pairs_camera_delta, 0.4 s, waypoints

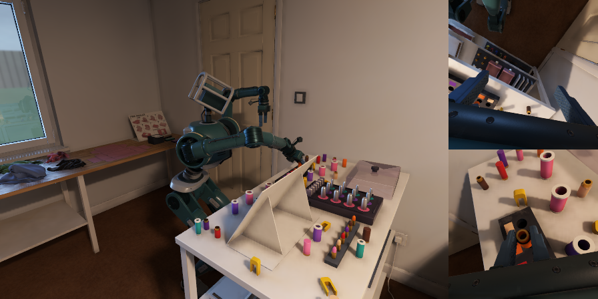R 451 72 1459, 62 48 62, 60 22 -77, 23. L 260 -178 1644, 3 95 30, 39 -29 88, 110. Base. Camera 603, -3 -95 -30

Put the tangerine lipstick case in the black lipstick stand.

R: position x=+1 y=+10 z=+3 rotation rx=+0.0 ry=+0.1 rz=+0.0 grip=-9 | L: position x=+0 y=+0 z=+0 | base forward=+0 left=+0 turn_left=+0.0
